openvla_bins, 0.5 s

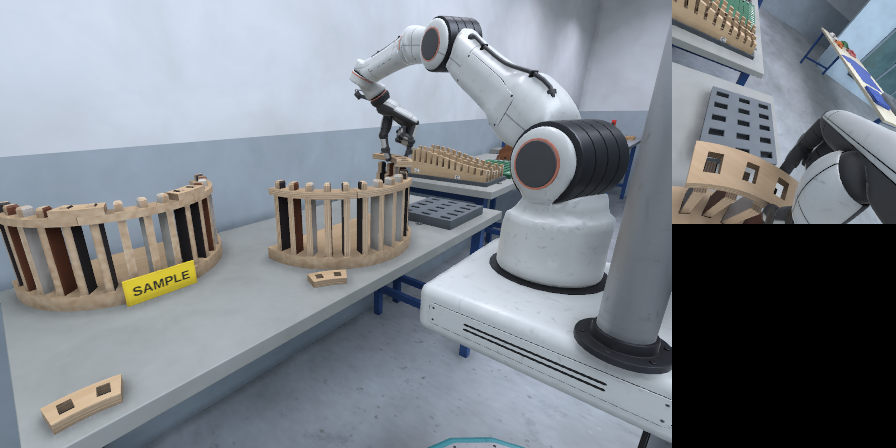R 217 -241 1222, 0 95 30, 96 -8 25, 27, tips 22 34 176, 21 99 178, 9 64 89, -14 60 80, -31 59 73. Base. Camera 402, -2 -95 -31

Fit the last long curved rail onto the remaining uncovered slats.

129 133 131 128 130 128 22 128 128 128 128 128 128 128 128 128 128 128 128 128 128 128 128 128 128
